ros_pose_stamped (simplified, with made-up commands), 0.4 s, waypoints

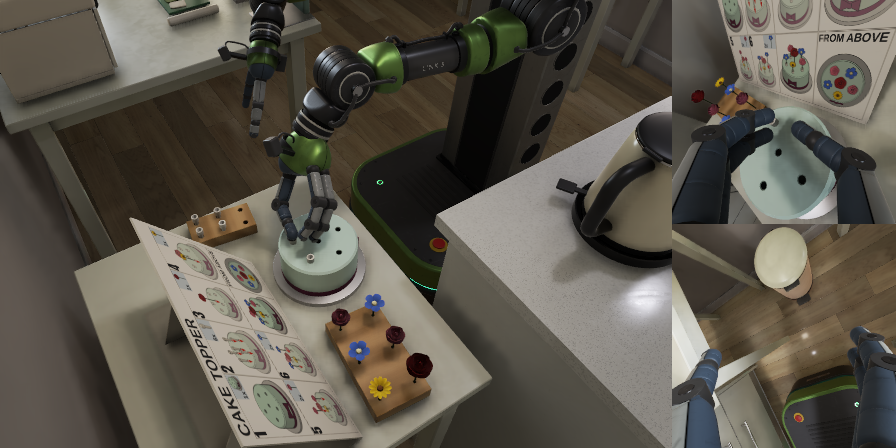R 512 -112 28, 36 13 -92, -36 -89 -27, 126, tips 0 -75 146, 12 74 147, -12 74 147. L 606 259 101, 48 66 -58, 43 -75 -50, 17, tips 0 16 144, 12 -18 146, -12 -18 147. Base. Camera 830 725 730, -34 -55 -77, -85 53 0
right_pose: {position: {x: 0.5122, y: -0.1124, z: 0.0276}, orientation: {x: -0.958, y: 0.206, z: -0.167, w: 0.106}}
right_gripper: {position: 0.1261}
right_thumb: {thumb_x: 0.0000, thumb_y: -0.0749, thumb_z: 0.1456}
right_index: {index_x: 0.0115, index_y: 0.0737, index_z: 0.1467}
right_middle: {middle_x: -0.0115, middle_y: 0.0737, middle_z: 0.1467}
left_pose: {position: {x: 0.6062, y: 0.2588, z: 0.1009}, orientation: {x: -0.880, y: -0.125, z: -0.318, w: 0.331}}
left_gripper: {position: 0.0170}
left_thumb: {thumb_x: 0.0000, thumb_y: 0.0162, thumb_z: 0.1445}
left_index: {index_x: 0.0115, index_y: -0.0178, index_z: 0.1462}
left_middle: {middle_x: -0.0115, middle_y: -0.0180, middle_z: 0.1466}
base: {forward: 0.0000, left: 0.0000, turn_left: 0.000}

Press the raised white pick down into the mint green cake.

right_pose: {position: {x: 0.5126, y: -0.1122, z: 0.0275}, orientation: {x: -0.958, y: 0.206, z: -0.167, w: 0.106}}
right_index: {index_x: 0.0115, index_y: 0.0736, index_z: 0.1468}
right_middle: {middle_x: -0.0115, middle_y: 0.0736, middle_z: 0.1468}
left_pose: {position: {x: 0.6046, y: 0.2605, z: 0.1121}, orientation: {x: -0.882, y: -0.124, z: -0.312, w: 0.332}}
left_gripper: {position: 0.0279}
left_thumb: {thumb_x: 0.0000, thumb_y: 0.0275, thumb_z: 0.1481}
left_index: {index_x: 0.0115, index_y: -0.0173, index_z: 0.1463}
left_middle: {middle_x: -0.0115, middle_y: -0.0173, middle_z: 0.1466}
base: {forward: 0.0000, left: 0.0001, turn_left: 0.000}
